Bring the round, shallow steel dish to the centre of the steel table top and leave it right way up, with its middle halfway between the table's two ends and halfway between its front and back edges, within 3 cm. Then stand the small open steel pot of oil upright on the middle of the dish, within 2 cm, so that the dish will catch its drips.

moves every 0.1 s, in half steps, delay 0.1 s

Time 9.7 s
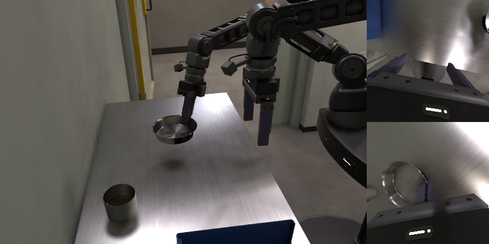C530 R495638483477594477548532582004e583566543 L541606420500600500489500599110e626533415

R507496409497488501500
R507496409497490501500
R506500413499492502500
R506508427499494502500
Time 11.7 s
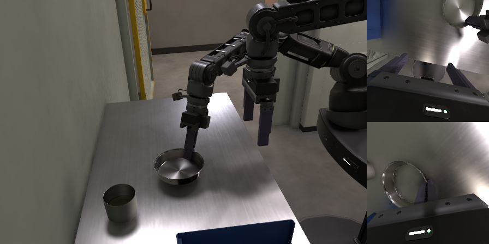C530 R497648450479594474537532587004e574573523 L541606420500600500489500599110e626533415

R502498501
hold
hold
R503498499500500500522
hold
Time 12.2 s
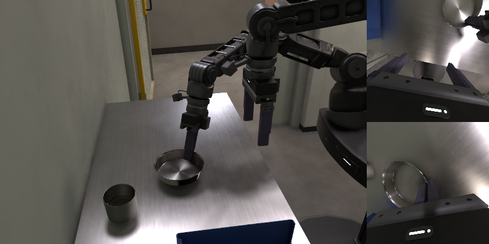C530 R497649450479594474537532587004e574575524 L541606420500600500489500599110e626533415

hold
hold
hold
hold
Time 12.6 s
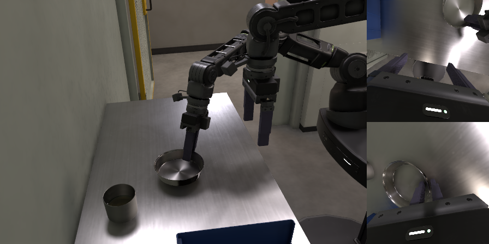C530 R497649450479594474537532587023e573575524 L541606420500600500489500599110e626533415

R502498501
hold
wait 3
R504490502 L490502497501500503500
R506478505 L477504493499500506500
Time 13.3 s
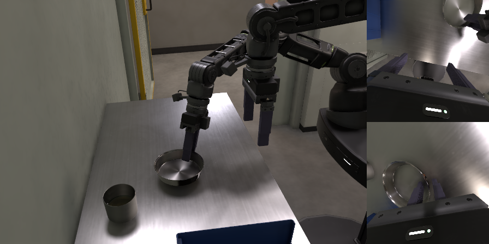C530 R497649450480594474537532587026e573575524 L541606420500600500489500599110e626533415

R510460512 L455510486498502512500
R515442519 L435514482498502521500
R521430533 L418518476498502530500
R529428549 L408518473498502535500
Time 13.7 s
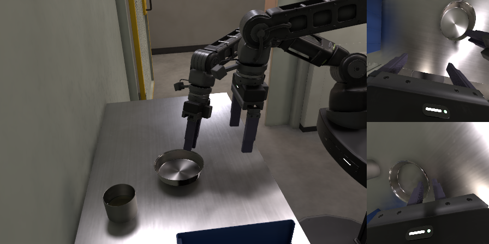C530 R499639453479594474537532587026e576570526 L529609416488599499490500599110e622535416

R531442566 L407516475499502538500
R534460578e540468561 L411514476498502539500
R536472588e545474566 L417514477498502539500
R535482590e548476561 L419514478498504539500
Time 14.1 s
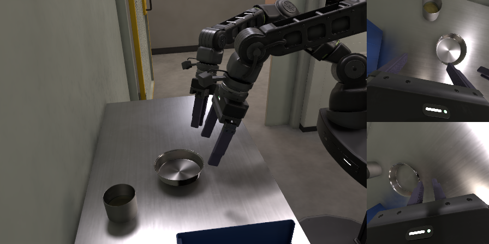C530 R505627469479594474537533587026e585561538 L509613411462593498491499600110e619537415

R531488579e544478550 L419512478498504539500
R526490563e537484537 L418512476496502538500
R518492543 L418512476496502538500
R512496529 L417516477499502538500
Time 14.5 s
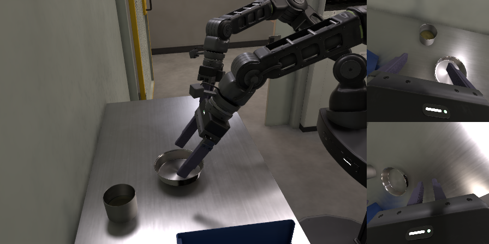C530 R511625484479594474537533587026e595555549 L490616406439579497494499600110e614539414

R507496513 L415520477499502538500
L414524478498504539500
L423530483498504535500
L438532486500502527500
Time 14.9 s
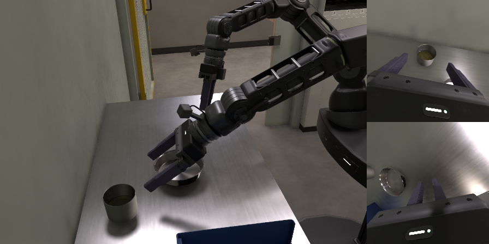C530 R512624487479594474537532587026e597554551 L471622401420560497497500600110e605546409

L458526494500500518500
L479516498499500511500
L493506501499500506500
hold
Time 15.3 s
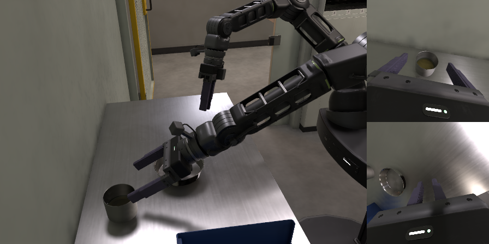C530 R512624487479594474537532587026e597554551 L463627400414551497497500600110e598555405

hold
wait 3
L503496499
hold
hold
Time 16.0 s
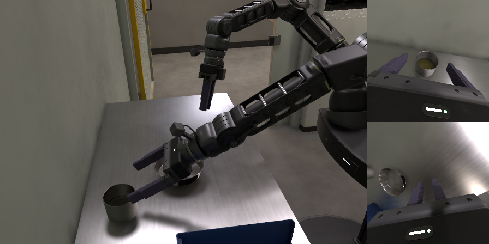C530 R512625487480594474537532587026e597554551 L463627400414550497497500600110e598555405

hold
L497502501
L490510502
L479520501502502501500
L469528500
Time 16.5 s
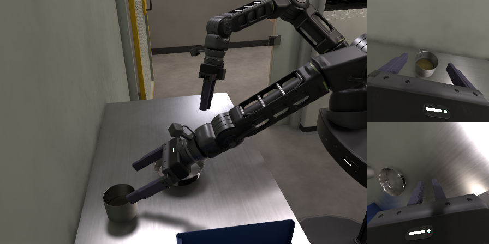C530 R512624487479594474537532587026e597554551 L462628400414550497497500600110e597556405

L462538499
L462542500
L465540498
L471534499499500502460
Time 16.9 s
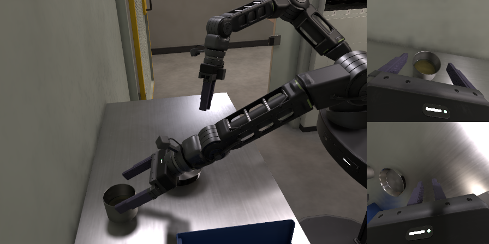C530 R512625487479594474537532587026e597554551 L453637400414550498498499600110e589567404

L480524499499500502460
L488514501499500502460
L497504501500500500460
L502500501500500500460
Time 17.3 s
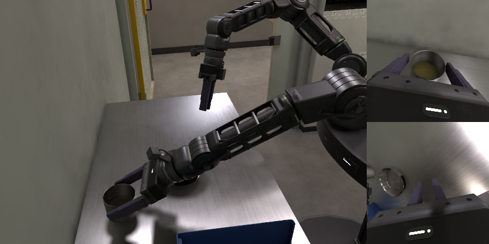C530 R512624487479594474537532587026e597554551 L448643400413550498498500600096e585575405

L503496499500500500460
L503498499500500500490
L503498499501500503490
L503498499500500500490
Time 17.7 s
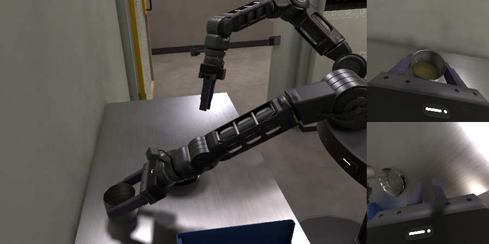C530 R512624487480594474537532587026e597554551 L448643400414550498498500600082e585575405

L501498498500500500500
hold
L503498499
hold
